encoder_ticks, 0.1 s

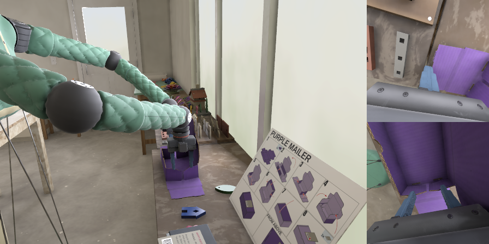R joints 69 23 -96 84 72 -74 -34, 796 -5 71, 0 0 -100, 99 14 0, 63. L joints 68 52 -100 92 72 -64 54, 747 356 27, 0 1 -100, 13 -99 -1, 0. Torso joints 867. Base. Camera 779 -999 560, 3 96 -29, 100 -4 -4
2837,2313,953,3002,2862,1209,1665,63,2816,2634,914,3099,2872,1315,2661,0,867,0,0,2048

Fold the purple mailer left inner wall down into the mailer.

2830,2310,951,2993,2862,1217,1659,63,2830,2635,912,3111,2884,1313,2666,0,866,0,0,2048
